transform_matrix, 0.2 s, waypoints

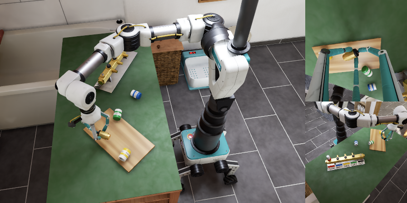R 619 132 939, -1 -1 -100, 2 -100 1, 27, tips 0 -21 198, 12 7 198, -21 12 199. Base. Camera 446 681 1891, -8 -58 -81, -99 15 -1
matrix: 1.000 0.018 -0.009 0.619 0.018 -1.000 -0.009 0.132 -0.009 0.008 -1.000 0.939; gripper: 0.027; thumb: 0.000 -0.021 0.198; index: 0.012 0.007 0.198; middle: -0.021 0.012 0.199
base: 0.000 0.000 0.000

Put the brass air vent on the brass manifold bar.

matrix: 0.983 -0.005 0.184 0.614 0.019 -0.992 -0.128 0.086 0.183 0.130 -0.975 0.979; gripper: 0.011; thumb: 0.000 -0.003 0.192; index: -0.010 -0.006 0.189; middle: 0.004 -0.003 0.189
